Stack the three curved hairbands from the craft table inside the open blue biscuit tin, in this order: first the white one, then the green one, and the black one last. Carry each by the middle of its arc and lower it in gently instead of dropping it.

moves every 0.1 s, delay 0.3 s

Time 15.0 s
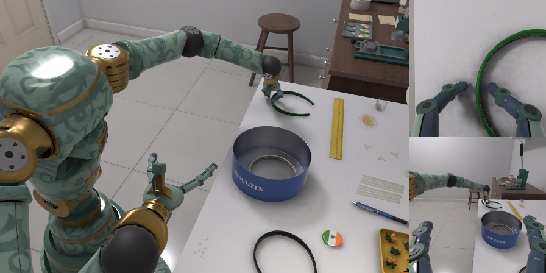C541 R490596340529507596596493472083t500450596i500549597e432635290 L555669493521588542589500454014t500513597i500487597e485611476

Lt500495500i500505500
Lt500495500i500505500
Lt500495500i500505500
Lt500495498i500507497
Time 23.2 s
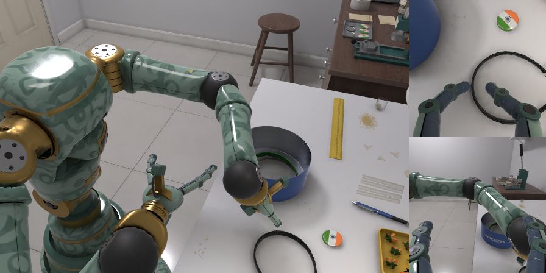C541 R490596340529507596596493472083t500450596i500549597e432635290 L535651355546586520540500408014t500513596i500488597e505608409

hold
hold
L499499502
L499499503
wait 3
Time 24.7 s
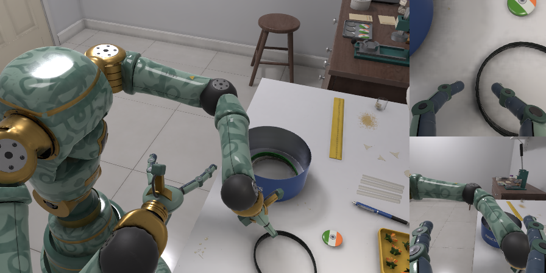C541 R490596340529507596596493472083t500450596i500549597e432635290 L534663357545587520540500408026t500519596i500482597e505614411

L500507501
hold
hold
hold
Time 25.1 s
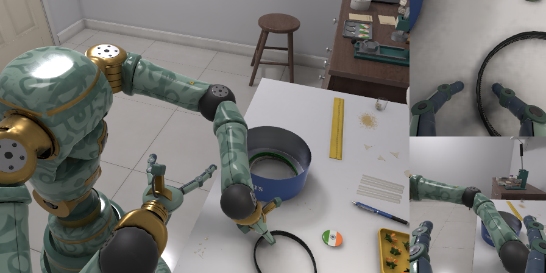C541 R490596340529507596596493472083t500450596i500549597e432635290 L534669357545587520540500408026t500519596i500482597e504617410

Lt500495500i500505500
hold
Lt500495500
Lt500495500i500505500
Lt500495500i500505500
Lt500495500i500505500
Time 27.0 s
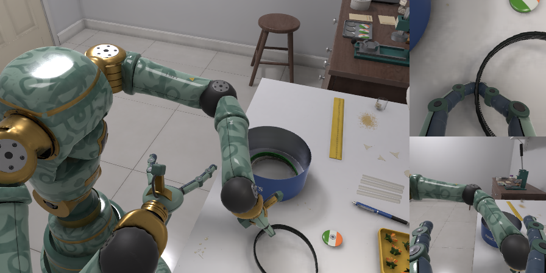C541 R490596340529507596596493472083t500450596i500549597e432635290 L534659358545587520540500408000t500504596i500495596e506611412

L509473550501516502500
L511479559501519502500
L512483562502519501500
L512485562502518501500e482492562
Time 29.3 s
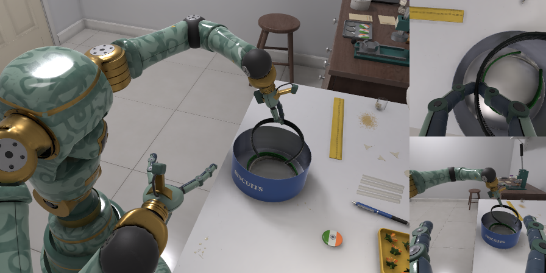C541 R490596340529507596596493472083t500450596i500549597e432635290 L546636419545589493474506404000t500504596i500495596e489602472

L506512497503509500500
L506517497503508500500
L504524497502505499500
L500529498
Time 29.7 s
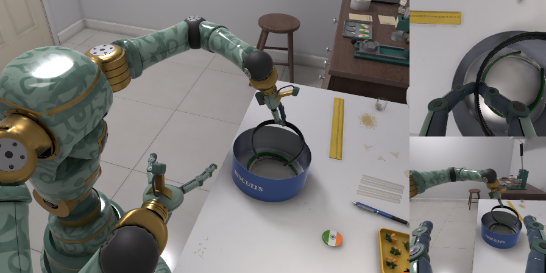C541 R490596340529507596596493472083t500450596i500549597e432635290 L548640418544589492466509407000t500504596i500495596e490603471

L499530498
L499528498
L499522499
L499514500e503502496
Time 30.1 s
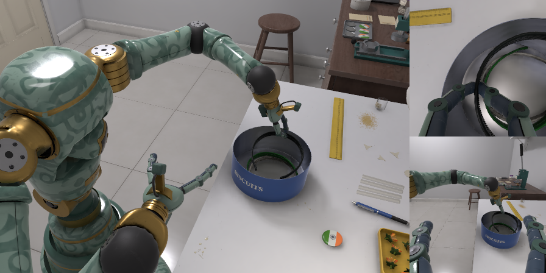C541 R490596340529507596596493472083t500450596i500549597e432635290 L550650417545589492461511408000t500504596i500495596e491607470

L499508500
L499505500
L499503500
hold
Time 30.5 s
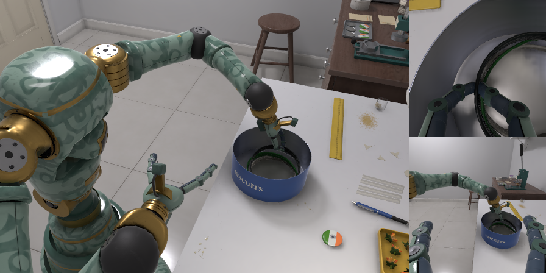C541 R490596340529507596596493472083t500450596i500549597e432635290 L550658416545589492462511408000t500504596i500495596e492608469

L499499500
hold
Lt500487493i500520488
Lt500495498i500507497
Lt500501500i500499500
Lt500503500i500497500
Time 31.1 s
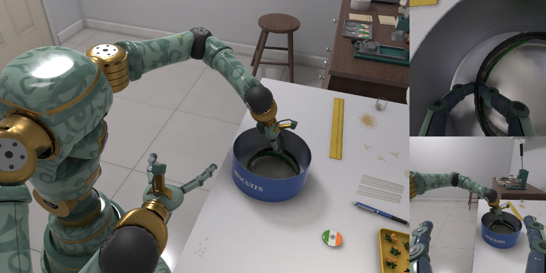C541 R490596340529507596596493472083t500450596i500549597e432635290 L550660416545589492462511408000t500504596i500495596e492609469

Lt500505500i500496500
Lt500507500i500494500
Lt500505500i500496500
Li500497500
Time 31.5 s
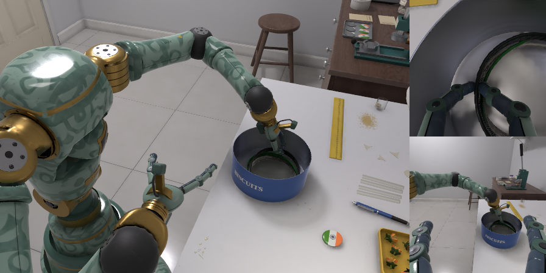C541 R490596340529507596596493472083t500450596i500549597e432635290 L550660416545589492462511408004t500507596i500492596e492609469

L498497500
L498487500
L496475501499499500500
L489467504498498500500
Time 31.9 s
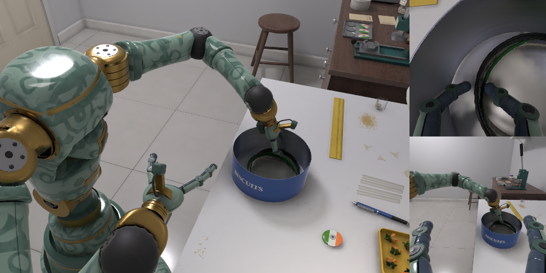C541 R490596340529507596596493472083t500450596i500549597e432635290 L550660416545589492462511408013t500512596i500488597e492609469

L480464508497498500500
L468465513496497499500
L459468516495495499500
L455473517495495499500
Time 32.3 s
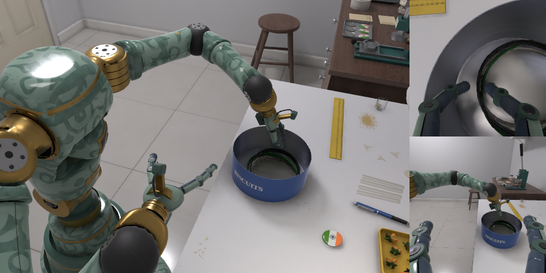C541 R490596340529507596596493472083t500450596i500549597e432635290 L545647418545589490464508407014t500512596i500488597e488605473

L458479516495496499500
L467485512496497500500
L478490508498498500500
L489495504499499500500
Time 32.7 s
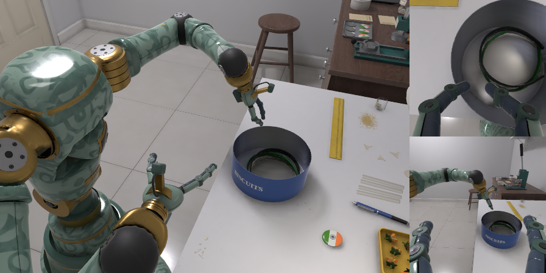C541 R490596340529507596596493472083t500450596i500549597e432635290 L529636424547587487469503405014t500512596i500488597e474603484

L496498502
hold
L499499500
hold
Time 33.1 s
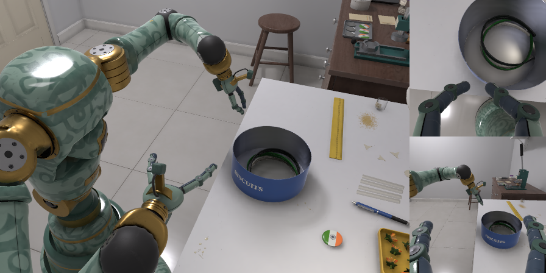C541 R490596340529507596596493472083t500450596i500549597e432635290 L522633427548587486472500404014t500512596i500488597e469603487

hold
hold
hold
hold
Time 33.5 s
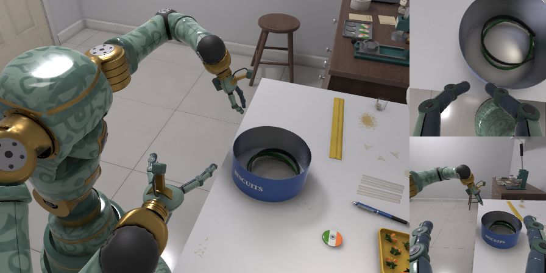C541 R490596340529507596596493472083t500450596i500549597e432635290 L522633427548587486472500404014t500512596i500488597e469603487

hold
hold
hold
hold
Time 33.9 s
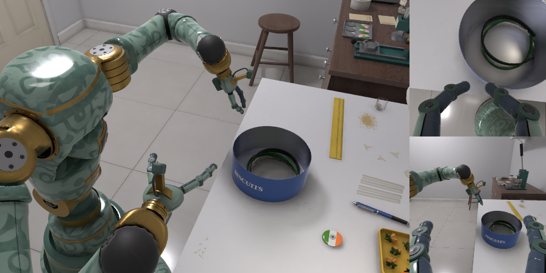C541 R490596340529507596596493472083t500450596i500549597e432635290 L522633427548587486472500404014t500512596i500488597e469603487

done
